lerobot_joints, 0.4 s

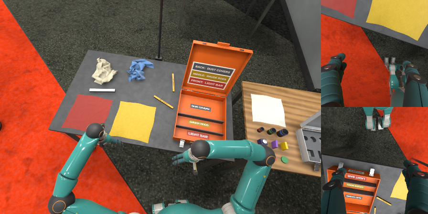R joints 155 58 -74 107 130 -101 -2, 368 -52 260, 0 0 -100, 0 100 0, 126, tips 0 -75 146, 12 74 147, -12 74 147. L joints 154 94 -104 94 -68 101 -59, 496 376 187, 0 0 -100, 0 -100 0, 126, tips 0 75 145, 12 -74 147, -12 -74 147. Torso joints 318. Base. Camera 235 143 1124, 46 -8 -89, -8 -100 5
{"right_j1.pos": 154.7, "right_j2.pos": 57.9, "right_j3.pos": -74.0, "right_j4.pos": 106.7, "right_j5.pos": 130.0, "right_j6.pos": -100.9, "right_j7.pos": -1.7, "right_grip.pos": 100, "right_thumb_x.pos": 0.0, "right_thumb_y.pos": -74.9, "right_thumb_z.pos": 145.6, "right_index_x.pos": 11.5, "right_index_y.pos": 73.6, "right_index_z.pos": 146.7, "right_middle_x.pos": -11.5, "right_middle_y.pos": 73.6, "right_middle_z.pos": 146.7, "left_j1.pos": 154.0, "left_j2.pos": 94.0, "left_j3.pos": -103.6, "left_j4.pos": 94.4, "left_j5.pos": -67.5, "left_j6.pos": 101.2, "left_j7.pos": -59.4, "left_grip.pos": 100, "left_thumb_x.pos": 0.0, "left_thumb_y.pos": 75.1, "left_thumb_z.pos": 145.4, "left_index_x.pos": 11.5, "left_index_y.pos": -74.1, "left_index_z.pos": 146.5, "left_middle_x.pos": -11.5, "left_middle_y.pos": -74.1, "left_middle_z.pos": 146.5, "t1.pos": 317.8, "forward.pos": 0.0, "left.pos": 0.0, "turn_left.pos": 0.0}

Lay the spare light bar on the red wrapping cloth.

{"right_j1.pos": 154.7, "right_j2.pos": 58.0, "right_j3.pos": -74.1, "right_j4.pos": 106.6, "right_j5.pos": 130.0, "right_j6.pos": -100.9, "right_j7.pos": -1.8, "right_grip.pos": 100, "right_thumb_x.pos": 0.0, "right_thumb_y.pos": -74.9, "right_thumb_z.pos": 145.6, "right_index_x.pos": 11.5, "right_index_y.pos": 73.6, "right_index_z.pos": 146.8, "right_middle_x.pos": -11.5, "right_middle_y.pos": 73.6, "right_middle_z.pos": 146.8, "left_j1.pos": 153.9, "left_j2.pos": 93.9, "left_j3.pos": -103.6, "left_j4.pos": 94.3, "left_j5.pos": -67.5, "left_j6.pos": 101.1, "left_j7.pos": -59.4, "left_grip.pos": 100, "left_thumb_x.pos": 0.0, "left_thumb_y.pos": 75.1, "left_thumb_z.pos": 145.4, "left_index_x.pos": 11.5, "left_index_y.pos": -74.1, "left_index_z.pos": 146.5, "left_middle_x.pos": -11.5, "left_middle_y.pos": -74.1, "left_middle_z.pos": 146.5, "t1.pos": 317.8, "forward.pos": 25.0, "left.pos": 71.8, "turn_left.pos": -1.5}
